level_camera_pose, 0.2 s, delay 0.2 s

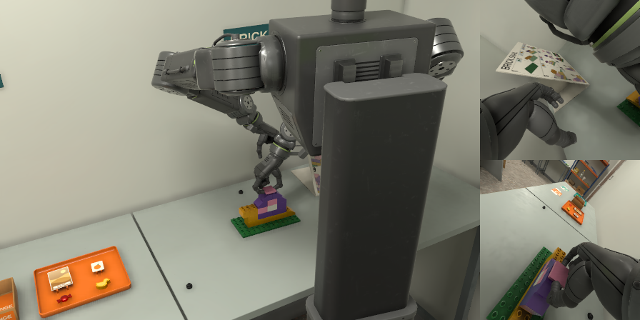R 62 718 1163, 8 100 -3, -92 6 -38, 16, tips 14 19 90, 15 58 90, 6 38 53, -9 36 47, -18 35 43. L 75 664 1319, 0 100 1, -92 0 -39, 54, tips 12 -5 104, 20 -73 106, 5 -72 105, -9 -34 55, -18 -33 50. Base. Camera 817, -2 46 89, 100 3 0
R515679541508600497408506462016t500500500i500500500m500500500r500500500l500500500 L519666580500600501408500461054t500500500i500500500m500500500r500500500l500500500 B500500500

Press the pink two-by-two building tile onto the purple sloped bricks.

R515678541508600497408506462001t500505499i500492498r500499500 L519666580500600501408500461055m500499500l500500499
